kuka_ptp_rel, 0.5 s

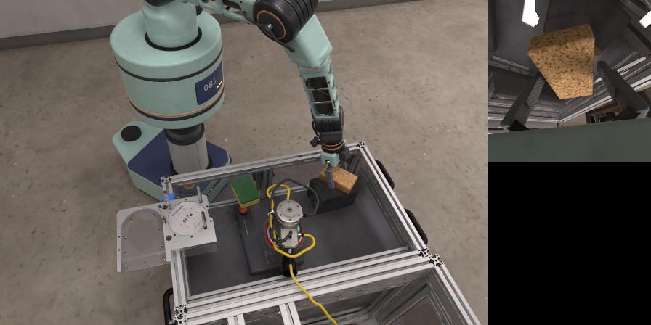R joints 12 77 20 92 61 -19 -70, 634 28 20, 34 -2 -94, 6 100 0, 80. Torso joints 123. Camera 722 -705 939, -33 53 -78, 85 53 0

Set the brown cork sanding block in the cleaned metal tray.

PTP_REL {A1 0.58, A2 0.06, A3 0.74, A4 0.09, A5 0.42, A6 -0.53, A7 -1.02}
GRIP(52.0)
